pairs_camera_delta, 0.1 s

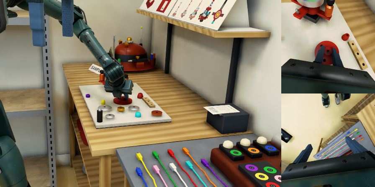R -163 -112 611, -4 95 32, 20 -31 93, 110. L -78 13 1420, 12 45 88, 98 10 -19, 23. Base. Camera 1273, 4 -95 -32

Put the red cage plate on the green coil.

L: position x=+0 y=-6 z=-1 grip=-9 | base forward=+0 left=+0 turn_left=+0.0
